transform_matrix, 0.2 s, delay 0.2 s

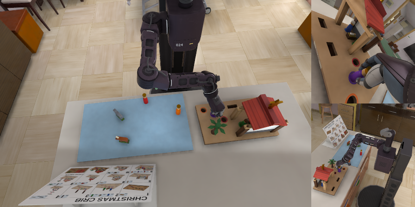R 469 111 800, 5 -2 -100, 85 53 4, 16, tips 12 25 104, 20 54 105, 5 52 105, -8 35 47, -18 34 43. Base. Camera 831 -161 1597, -48 -3 -87, 7 99 -7
matrix: -0.525 0.850 0.055 0.469 0.850 0.526 -0.021 0.111 -0.047 0.036 -0.998 0.800; gripper: 0.016; thumb: 0.012 0.025 0.104; index: 0.020 0.054 0.105; middle: 0.005 0.052 0.105; ring: -0.008 0.035 0.047; little: -0.018 0.034 0.043
base: 0.000 0.000 0.000

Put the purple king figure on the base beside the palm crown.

matrix: -0.525 0.850 0.055 0.469 0.850 0.526 -0.022 0.111 -0.047 0.035 -0.998 0.796; gripper: 0.001; thumb: 0.015 0.044 0.098; index: 0.018 0.043 0.102; middle: 0.005 0.043 0.101; ring: -0.009 0.035 0.048
